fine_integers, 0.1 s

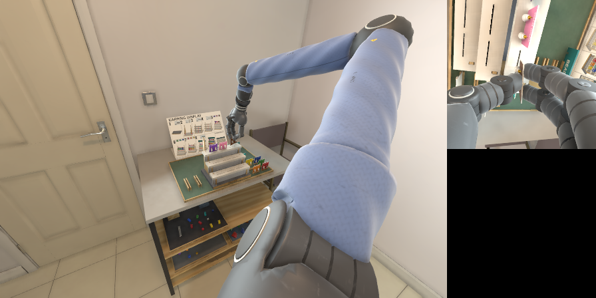R 467 -917 241, 24 -12 -96, 87 -41 27, 0, tips 0 -8 175, 15 9 177, -15 9 178. Base. Head -62 28. Camera 96 -90 654, 41 -77 -48, -88 -47 0
46714,-91686,24052,24509,15492,2024,0,0,-843,17547,1517,919,17722,-1517,896,17760,0,0,0,-10831,4949

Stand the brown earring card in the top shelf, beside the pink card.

46849,-91709,23334,24445,15511,2113,6,0,1641,16157,1517,-1090,16705,-1517,-1227,16721,8,4,7,-10817,4954
